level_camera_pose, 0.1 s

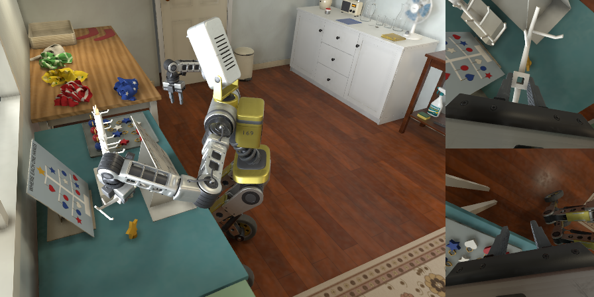R -236 857 1653, 9 99 4, 93 -7 -37, 45. L -323 773 804, -11 92 38, 80 31 -51, 29. Base. Camera 1026, 1 58 82, 100 -2 0
R441714663509599504593493463045 L419693451489592538580531449029 B500500500

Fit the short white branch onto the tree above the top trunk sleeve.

L414683461483590540586534461000
